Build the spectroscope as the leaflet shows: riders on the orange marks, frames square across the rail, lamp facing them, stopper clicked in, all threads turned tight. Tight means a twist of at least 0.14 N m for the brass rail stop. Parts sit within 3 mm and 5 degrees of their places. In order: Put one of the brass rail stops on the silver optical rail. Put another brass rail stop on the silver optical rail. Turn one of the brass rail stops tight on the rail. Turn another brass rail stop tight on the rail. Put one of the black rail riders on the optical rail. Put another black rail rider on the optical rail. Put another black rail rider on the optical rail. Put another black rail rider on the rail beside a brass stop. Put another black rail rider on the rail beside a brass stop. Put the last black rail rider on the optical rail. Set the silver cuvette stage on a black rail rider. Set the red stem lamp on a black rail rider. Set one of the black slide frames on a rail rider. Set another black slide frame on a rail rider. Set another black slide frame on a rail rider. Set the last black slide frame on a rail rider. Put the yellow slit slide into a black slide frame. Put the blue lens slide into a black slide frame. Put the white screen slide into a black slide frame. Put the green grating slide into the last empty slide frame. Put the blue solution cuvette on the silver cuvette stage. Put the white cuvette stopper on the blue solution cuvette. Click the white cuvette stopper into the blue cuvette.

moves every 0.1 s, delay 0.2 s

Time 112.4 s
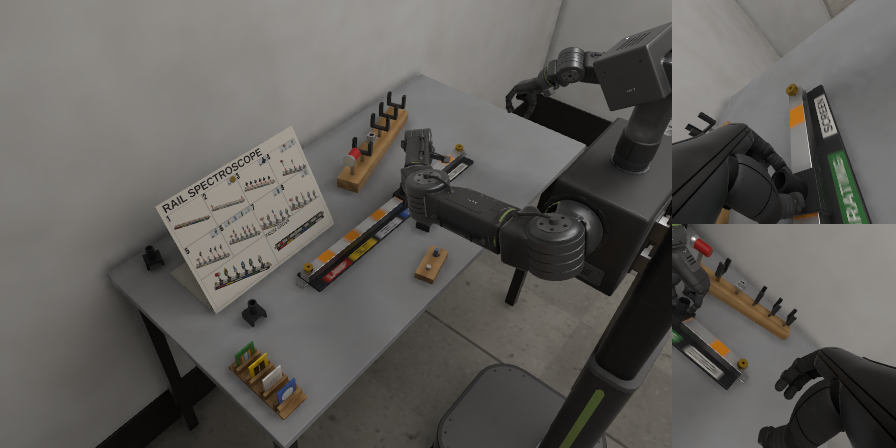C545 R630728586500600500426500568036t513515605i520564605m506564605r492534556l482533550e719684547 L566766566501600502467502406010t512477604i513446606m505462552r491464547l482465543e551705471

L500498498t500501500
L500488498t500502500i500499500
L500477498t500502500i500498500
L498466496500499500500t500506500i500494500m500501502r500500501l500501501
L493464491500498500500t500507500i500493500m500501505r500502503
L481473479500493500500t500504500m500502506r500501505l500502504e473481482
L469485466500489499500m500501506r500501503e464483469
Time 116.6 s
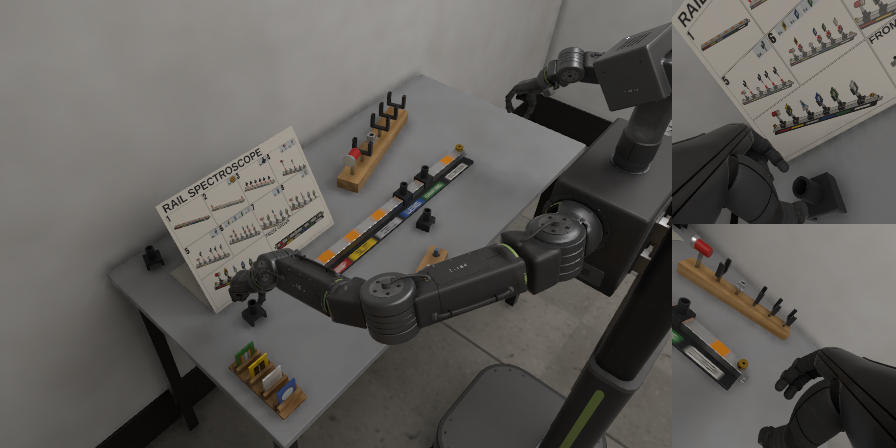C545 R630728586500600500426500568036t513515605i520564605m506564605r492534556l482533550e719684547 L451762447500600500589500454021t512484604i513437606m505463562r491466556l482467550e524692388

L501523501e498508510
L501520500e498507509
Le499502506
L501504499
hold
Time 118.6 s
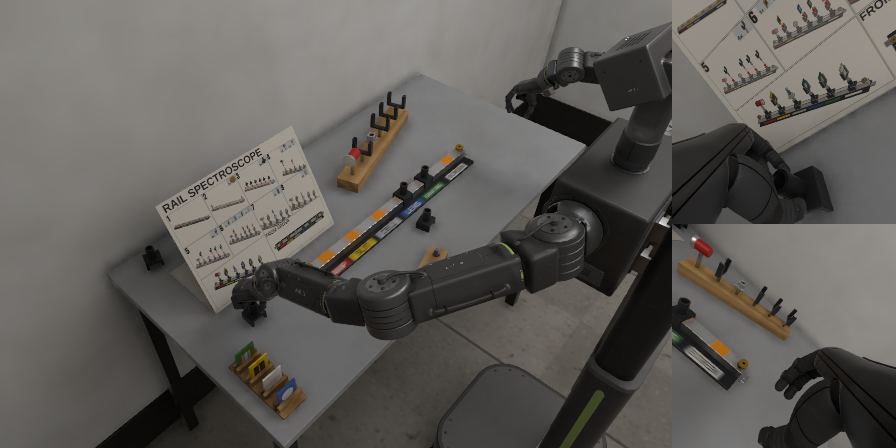C545 R630728586500600500426500568036t513515605i520564605m506564605r492534556l482533550e719684547 L451770447500600500589500454014t512480604i513443605m506463562r491466556l482467550e523695391

Lt500496500
Lt500496500i500499500
Lt500497499i500504499
Lt501492498i501510497m500500498r500500498l501500498
Lt501488496i502516495m500500497
Lt501487496r500500497
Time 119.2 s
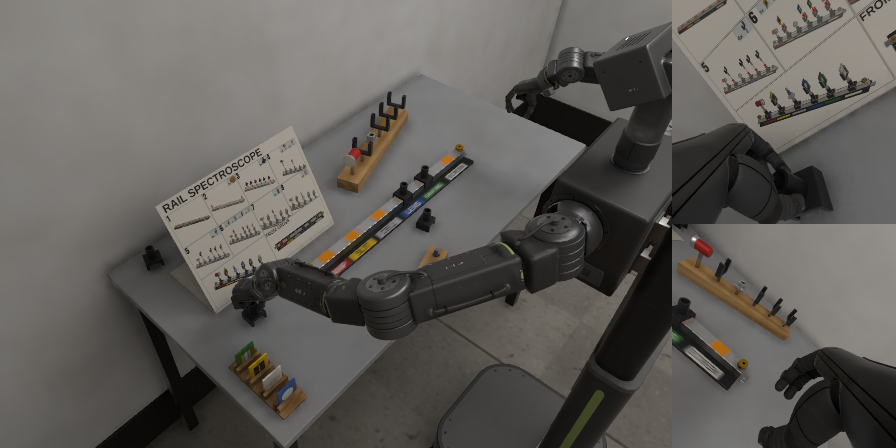C545 R630728586500600500426500568036t513515605i520564605m506564605r492534556l482533550e719684547 L451770447500600500589500454010t512477604i513445605m506463562r491466556l482467550e523695391

Lt501486496m500500497l501500498
L501497499r500500498
L502493500501501500500m500500497r500500498l500500498
L505484503501503500500r500500498l500500498
L510474509500507500500
L523469521500516500500m500500498r500500498l500499498
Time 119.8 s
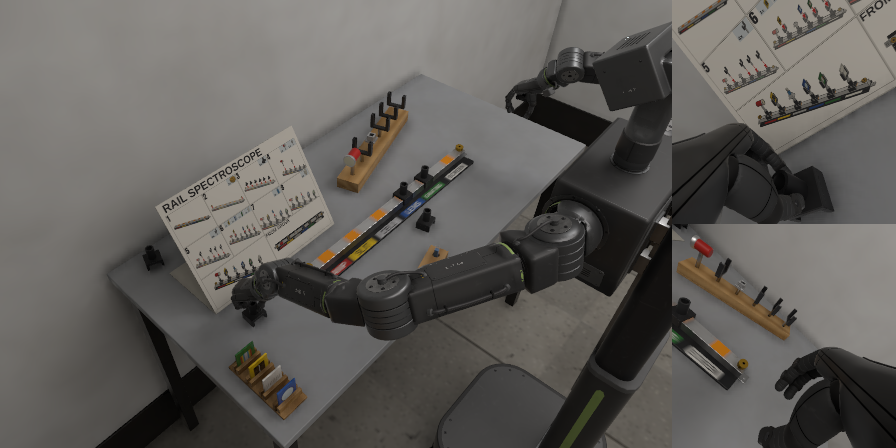C545 R630728586500600500426500568036t513515605i520564605m506564605r492534556l482533550e719684547 L451768448500600500588500453009t512477604i513447605m506463557r492466551l482467546e523694390

L537469534500525500500
L546470544500532500500
L550471548500536500500m500500498r500499498l500499499
L550474548500536500500
L548478546501534499500e495494512
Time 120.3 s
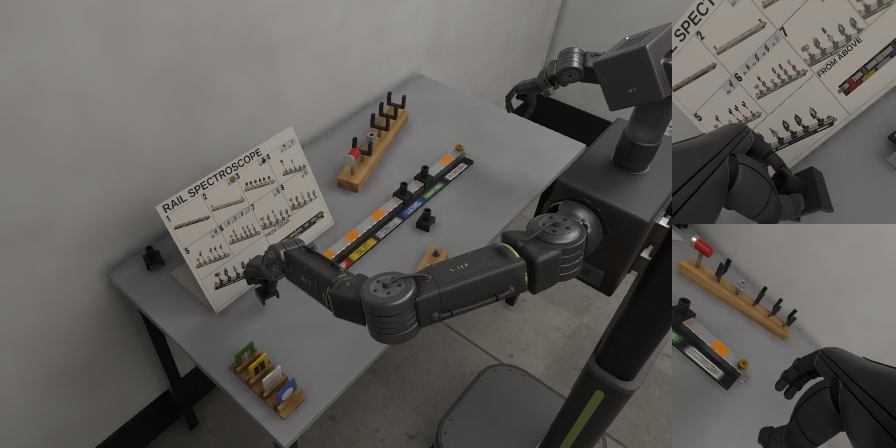C545 R630728586500600500426500568036t513515605i520564605m506564605r492534556l482533550e719684547 L465756462499600500567500426009t512476604i513447605m506463554r492466549l482466544e524690387

L548485545501534499500
L548492545501534499500
L548499545500534499500
L548503546500534499500m500499499r500499499
L550505548500536499500
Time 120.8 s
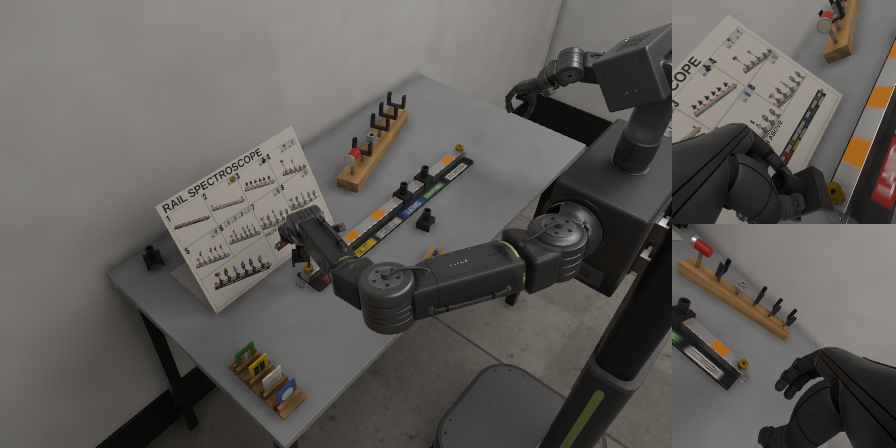C545 R630728586500600500426500568036t513515605i520564605m506564605r492534556l482533550e719685547 L483750479499600500528500404009t512476604i513447605m506463553r492465548l482465543e522690393

L552507550501537499500e495512545
L552510549501537499500e497513550
L548512546501534500500
L536518533501525500500
L522522519501515500500
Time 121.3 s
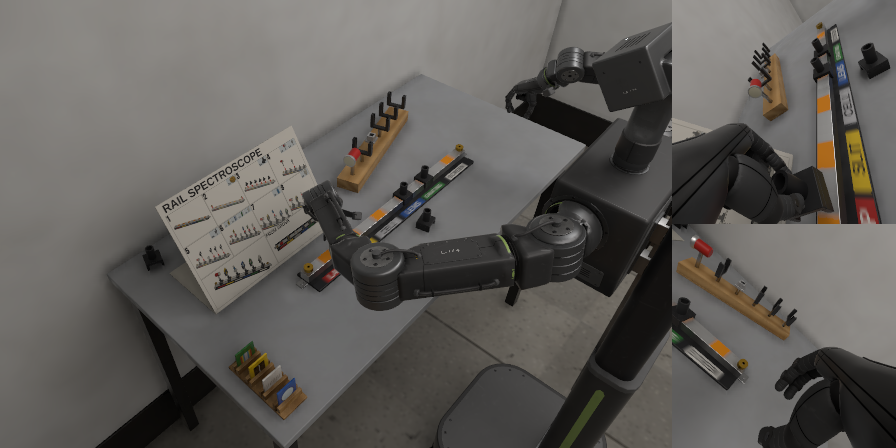C545 R630728586500600500426500568036t513515605i520564605m506564605r492534556l482533550e719684547 L504753500501600500475500403009t512476604i513447605m506462552r492464547l482465543e520695412

L510518507
L503510501500502500500
hold
hold
hold
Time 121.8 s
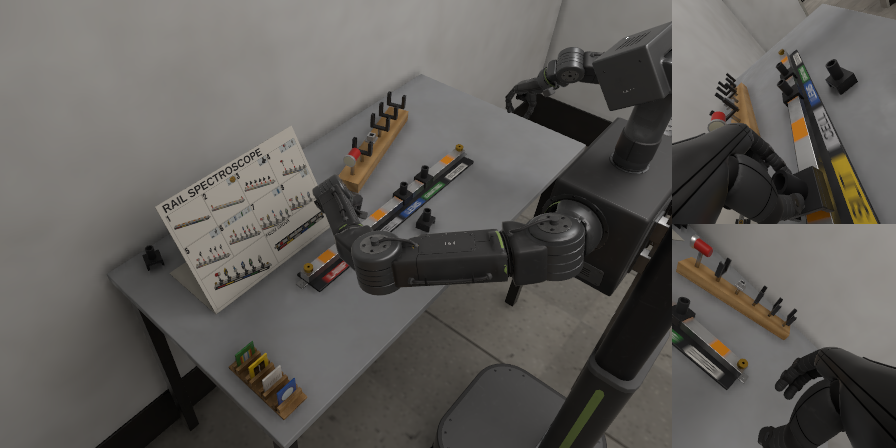C545 R630728586500600500426500568036t513515605i520564605m506564605r492534556l482533550e720684547 L511760507501600500458501409009t512476604i513447605m506462552r492464547l482465543e521699418

hold
L501500498
L502502498501500501500
L502505498
L501506498
L500506499
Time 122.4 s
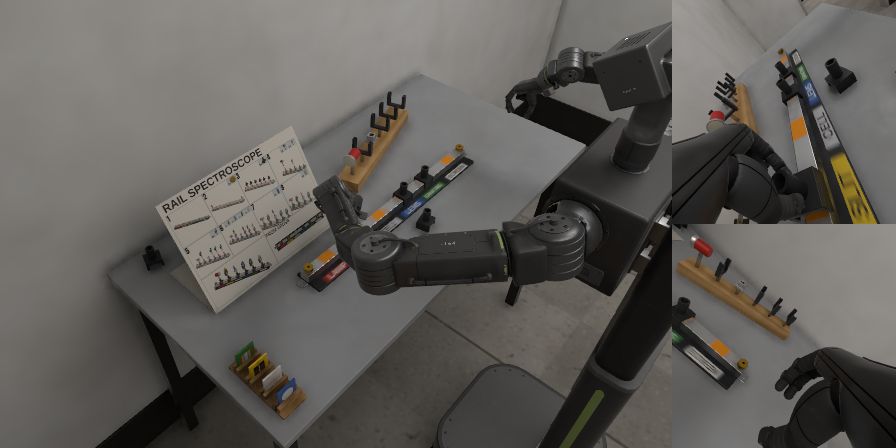C545 R630728586500600500426500568036t513515605i520564605m506564605r492534556l482533550e720684547 L512761507500600501458501409009t512476604i513447605m506462552r492464547l482465543e521699418

L500506499
L500506499
L501506499
L501506499
L501506499
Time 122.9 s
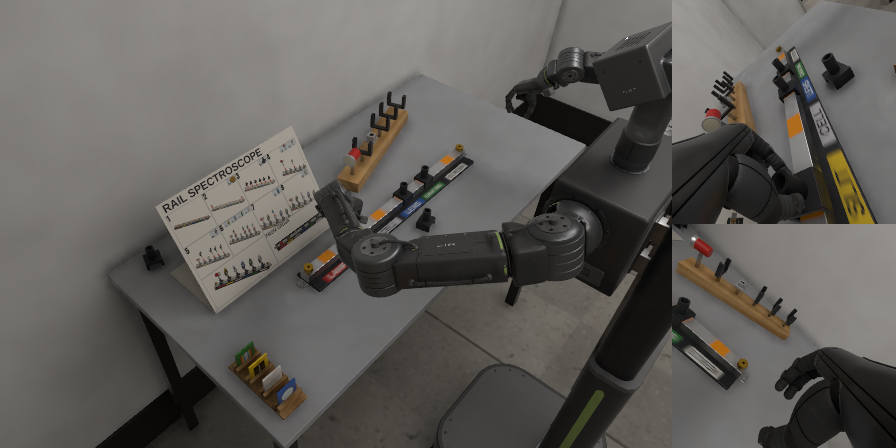C545 R630728586500600500426500568036t513515605i520564605m506564605r492534556l482533550e720684547 L511764507500600501458501409009t512476604i513447605m506462552r492464547l482465543e521701418

hold
hold
hold
hold
hold
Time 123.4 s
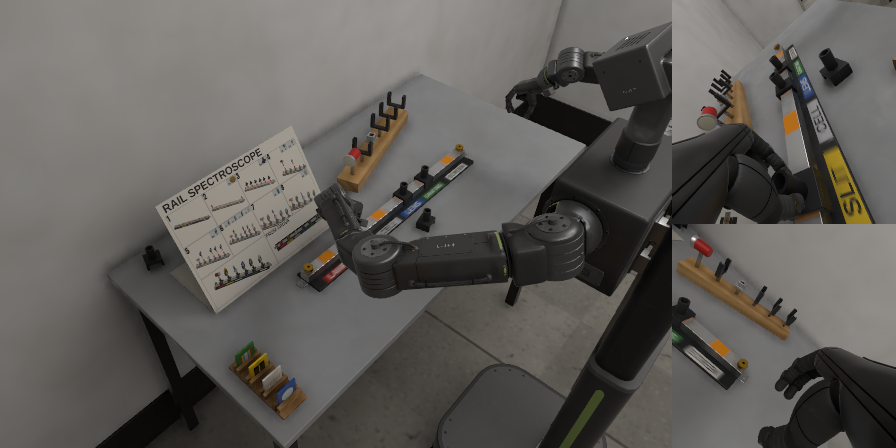C545 R630728586500600500426500568036t513515605i520564605m506564605r492534556l482533550e720684547 L512766507500600501458501409009t512476604i513447605m506462552r492464547l482465543e522702419

L500500498
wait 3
Rt500499500i500502501
Rt500494501i499508502m499492496
Rt500485501i496516501m499480483
Rt500479499i496520499m499475468
Rt500481497i495517497m500482464
Ri496509497
hold
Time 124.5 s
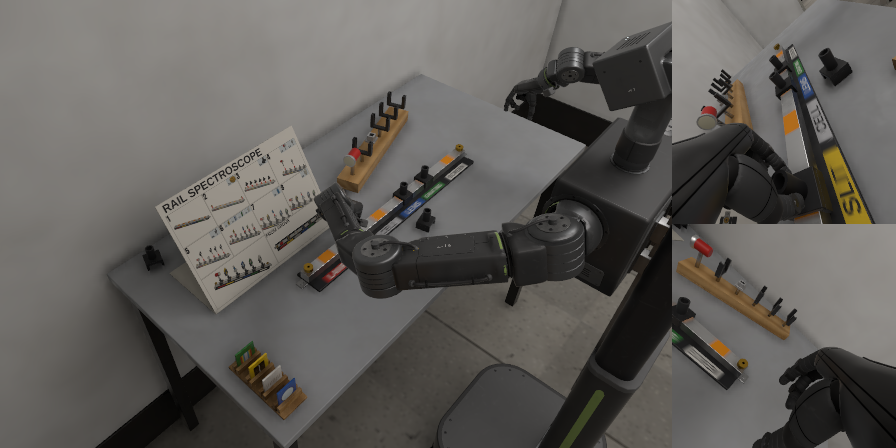C545 R630728586500600500426500568051t513498605i517583606m504540581r492534556l482533550e720684547 L512766507500600501458501409009t512476604i513447605m506462552r492464547l482465543e522702419

Rm501500496
hold
R498501496t500509502i499491502m500500499 Lt502490497i502510497
R486506486t500514502i499485502 Lt500497499i500503499
R472513473t500516501i500484501 Lt500501500i500499500
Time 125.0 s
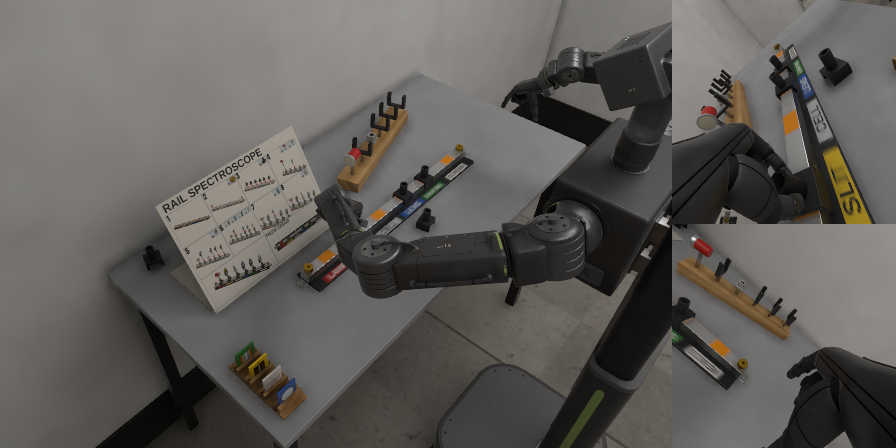C545 R630728586500600500426500568058t512491603i513587604m505537563r492534556l482533550e719684547 L512766507500600501458501409009t512476604i513447605m506462552r492464547l482465543e522702419

R459519462t500512500i500488500 L500500498t500501500i500499500
R452523455t500510500i500489500 L500497498t500502500i500499500
R448524452t500506500i500495500e449496533 L500488498t500503500i500498500e499499500
R447525451t500505500i500495500e440497533 L500476498t500506500i500493500m500501502r500500501l500500501e496486498
R448525451i500497500e431499531 L500466495500498500500m500501505r500500503
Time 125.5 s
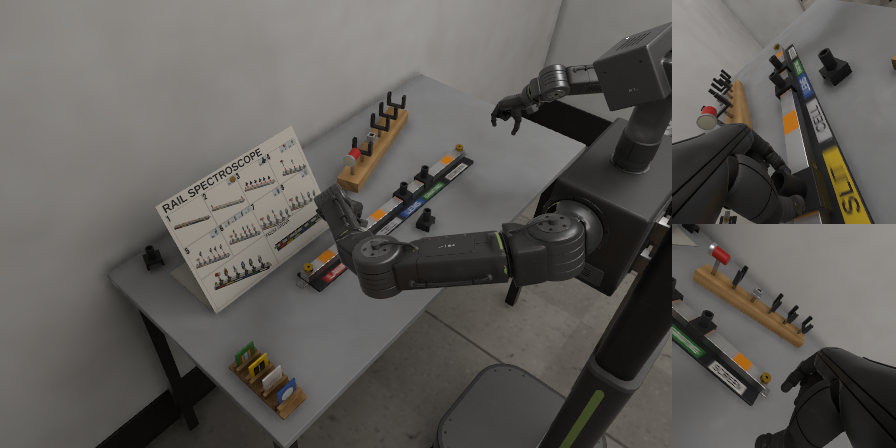C545 R612738569501600500427501568028t513511605i513566605m505537563r492534556l482533550e707683557 L511764507500600501458501409014t512479604i513444605m506462552r492464547l482465543e522702418

R449525451t500503500i500497500 L498462488500494500500m500502506r500501503l500502504
R448525450t500500499i500499500 L495464472500485499500m500501506r500501505l500501503
R448525450t500506499i500493499m500500499r500500499 L491468456500476499500m499500505r500501504
R448524450t500502500i500499500m501500500r500499500e416513505 L489471442500468499500r500500503l500500501
R448524450500500501500t500505500i500495499m500500499r500500499e413506497 L487473436500465499500m500499502r500500502l500500501
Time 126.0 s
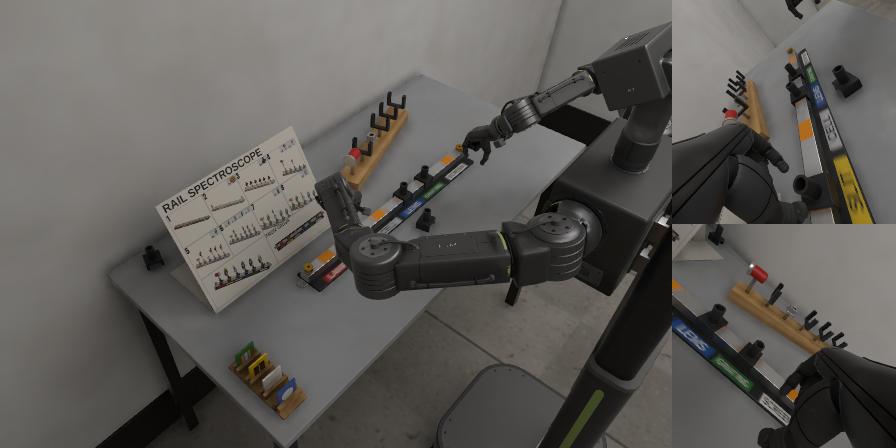C545 R592748551501600500427501568022t513514604i513562605m505536562r492534555l482533550e676685567 L510751499499600501472500404020t512484604i513438605m506464560r492466553l482466547e520692407

R448525450t500500501i500503500m500500501r500500501e407492488 L487474433500463499500r500500502l500500501
R449525453t500499500e411491480 L487474433500463499500l501500501
R453522457e421490475 L487474433500463499500m500500501l501501502
R461518464e436496473 L487474433500463499500
R476511476e460497481 L487474433499462500500
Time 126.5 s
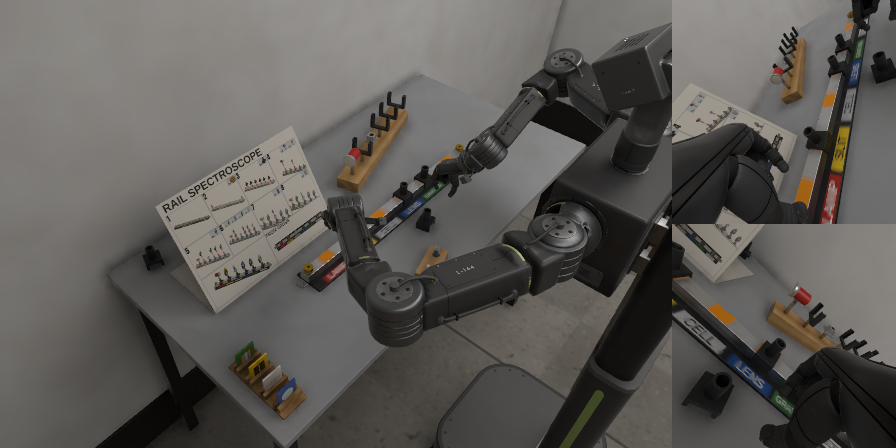C545 R569758531501600500427500568021t513516604i513562605m505536563r492534556l482533550e639685562 L504740472500600501524501403021t512484604i513438605m506463562r492466555l482467549e528685377

Rr500500499e483500491 L487474435499463500500
L489476442499467500500
L491481453499473500500
R501500501 L494488470499483500500
hold
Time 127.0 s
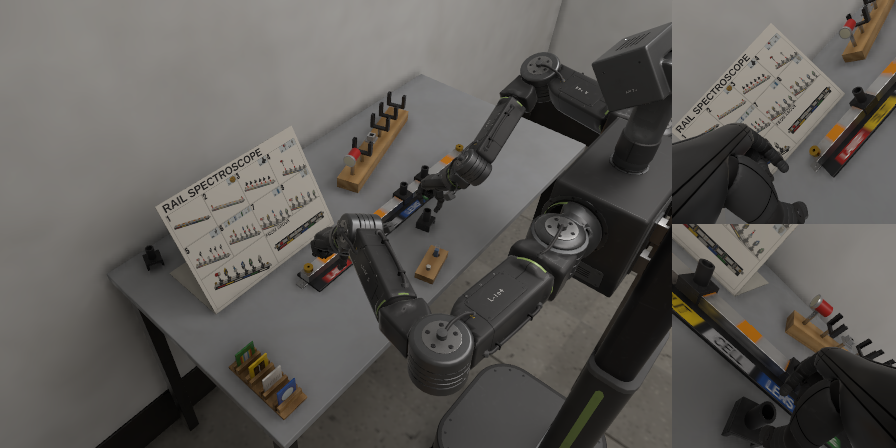C545 R563761524500600500427500568021t513516604i513563605m505536563r492534555l482533550e629684557 L498730446500600501568501427021t512484604i513438605m505463563r492466555l482468550e542683358

R500500500
L501499500499499500500
hold
hold
hold
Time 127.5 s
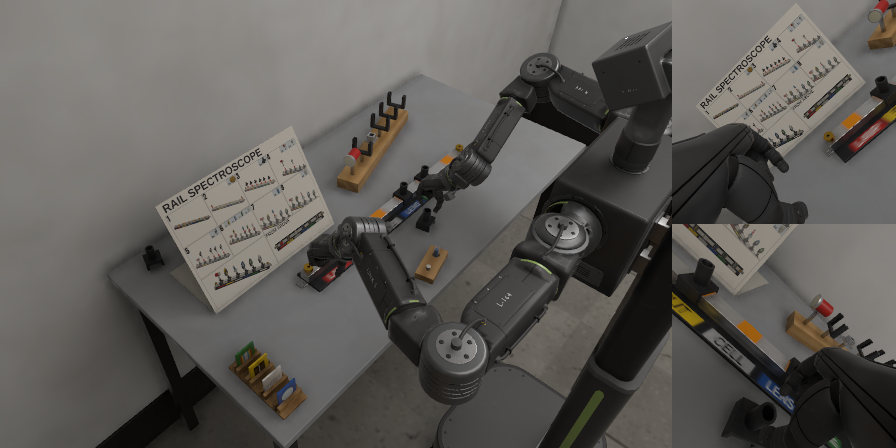C545 R563762524500600500427500568021t513516604i513563605m505536563r492534555l482533550e629684557 L497729442500600500574500432021t512484604i513438605m505463563r492466555l482468550e544683356

hold
hold
R502500501 L502499501
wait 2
R501499501
hold
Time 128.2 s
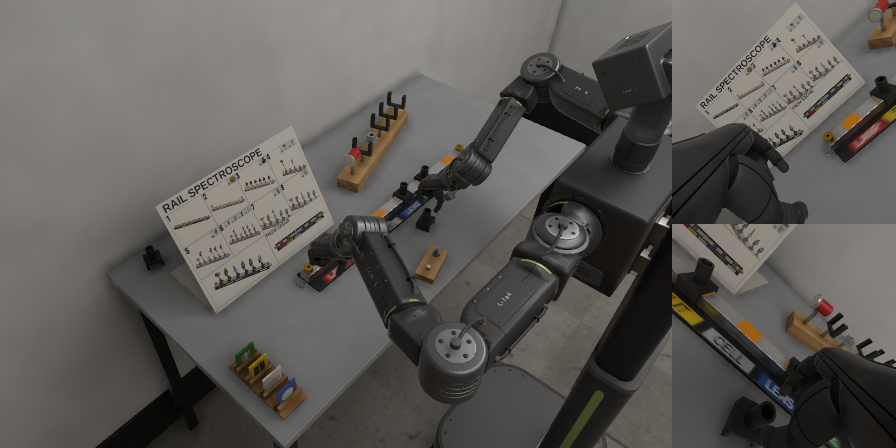C545 R563762525500600500427500568021t513516604i513563605m505536563r492534555l482533550e629684557 L498729443500600500574500432021t512484604i513438605m505463563r492466555l482468550e544683357

hold
R501501500 Le499506501
R501507499
R500515499
R500521499
R501523500
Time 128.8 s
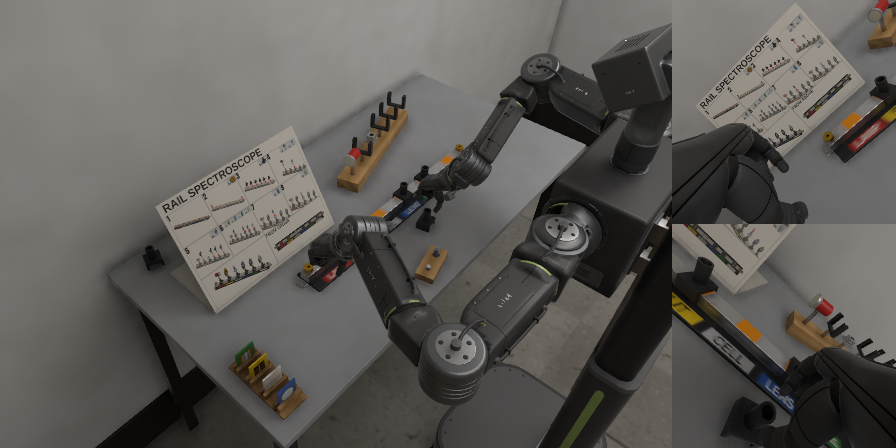C545 R563764525500600500427500568021t513516604i513563605m505536563r492534555l482533550e629686557 L498729443500600500574500432021t512484604i513438605m505463563r492466555l482468550e544685357

R502517499
hold
hold
hold
hold
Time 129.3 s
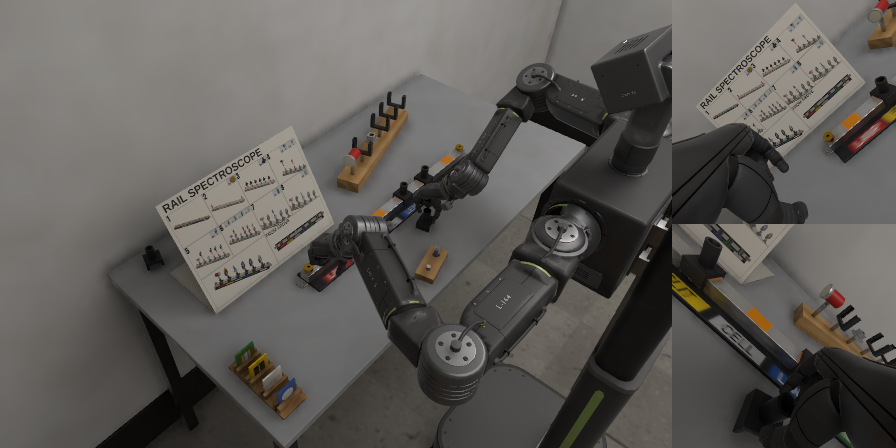C545 R563770525500600500427500568021t513516604i513563605m505536563r492534555l482533550e628691556 L497729443500600500574500432021t512484604i513438605m505463563r492466555l482468550e544684357

Rt500505500i500496500
hold
Ri500496500
Rt500504500i500496500
Ri500496500
Rt500503500i500496500
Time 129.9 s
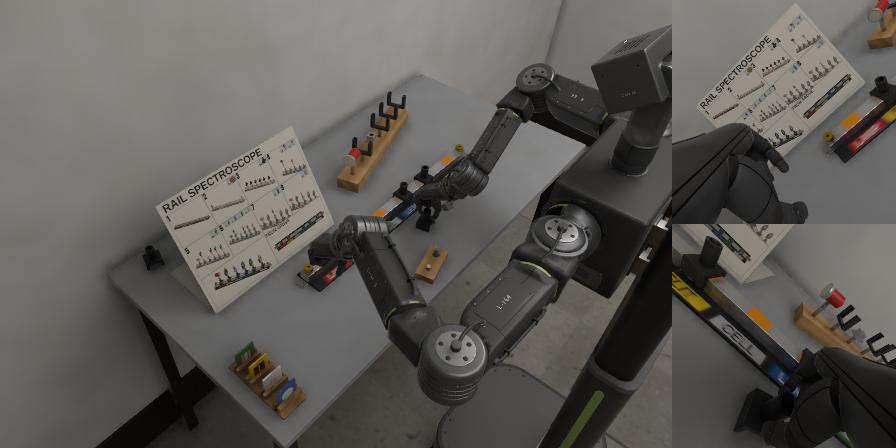C545 R563770524500600500427500568014t513520604i513559605m505536563r492534555l482533550e628691556 L498729443500600500574500432021t512484604i513438605m505463563r492466555l482468550e544684357

Rt500504500i500496500
Ri500496500
Rt500500499i500499500
Rt501505498i501494498m500500499l500500499
Rt501511497i502488496m500500497r500500498l500500498
Rt501515496i502486495
R501498500m500500497r500500497l501500498
R501496500m500500497l501501498
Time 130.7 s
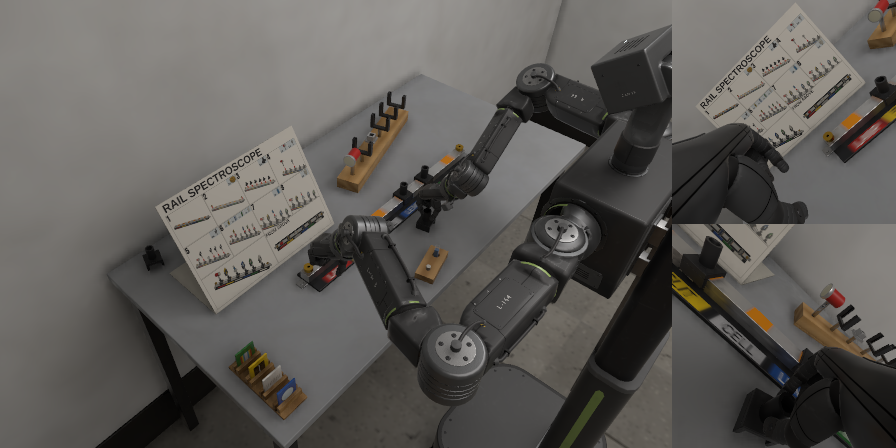C545 R563770525500600500427500568008t513525604i513554605m505537560r492534554l482533548e628691556 L497729443500600500574500432021t512484604i513438605m505463563r492466555l482468550e544684357

R502489503500499500500r500500498
R504479507500496500500m500500497r500500498l500500498e509483506
R508471519500489500500e523473514
R514466535500479500500m500500497r500500498l500500498e545466521
R520465550500470500500e562462523
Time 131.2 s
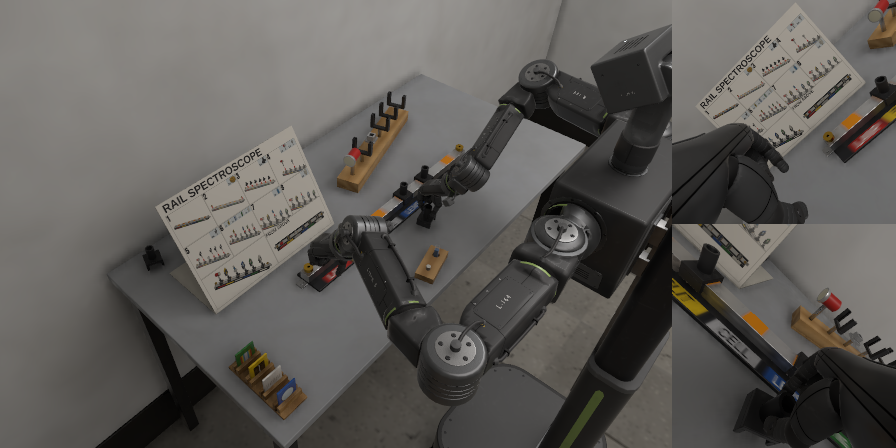C545 R563764527500600500424500564008t513525604i513554605m506537556r492533551l482533546e631686558 L497729442500600500574500432021t512484604i513438605m505463563r492466555l482468550e544684357

R524465559499464500500m500500498r500501498l500501498e572464520
R525466561499462500500e572475514
R524467559499463500500e564485508
R522472558500465501500m500501499r500501499l500501499e552495504
R520480557500467502500e540510503
